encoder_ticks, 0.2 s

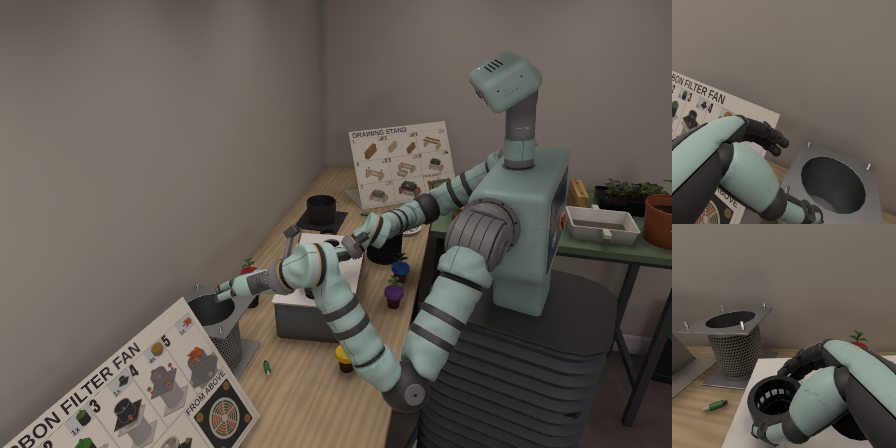R joints 61 4 -63 93 30 -67 125, 417 251 141, -7 77 -64, 99 10 2, 49, tips 13 9 104, 18 70 105, 3 70 105. L joints 11 39 41 126 73 -107 104, 445 483 262, 66 -39 -64, -50 -87 0, 66, tips 13 0 104, 20 -78 105, 5 -79 105. Torso joints 247. Base. Camera -124 1075 829, 45 -76 -47, -87 -50 -1
2739,2090,1334,3109,2394,1288,3473,49,13,9,104,18,70,105,3,70,105,2175,2488,2520,3484,2879,833,3233,66,13,0,104,20,-78,105,5,-79,105,247,0,0,2048

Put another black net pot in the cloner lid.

2729,2091,1327,3101,2380,1303,3471,34,13,19,104,18,62,104,3,68,104,2175,2487,2520,3483,2878,834,3232,67,13,0,104,20,-79,105,5,-80,105,248,0,0,2048
